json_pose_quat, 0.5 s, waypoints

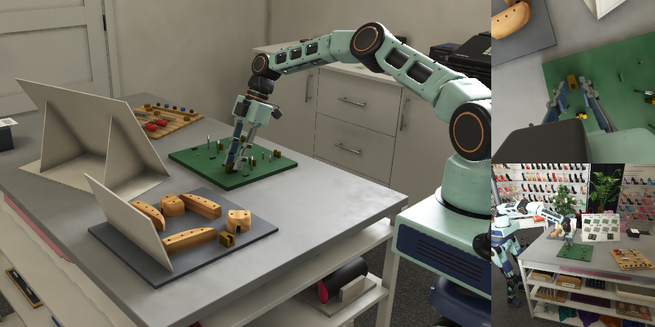R 706 29 46, 2 42 -91, 100 -3 0, 31. Base. Camera -334 916 638, 68 -61 -40, -66 -75 1
{"arm": {"position": [0.706, 0.029, 0.046], "rotation": [0.148, -0.702, -0.679, -0.154], "gripper": 0.031}, "base": [0.000, 0.000, 0.000]}

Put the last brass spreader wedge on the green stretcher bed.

{"arm": {"position": [0.698, 0.039, 0.080], "rotation": [0.148, -0.709, -0.673, -0.150]}}
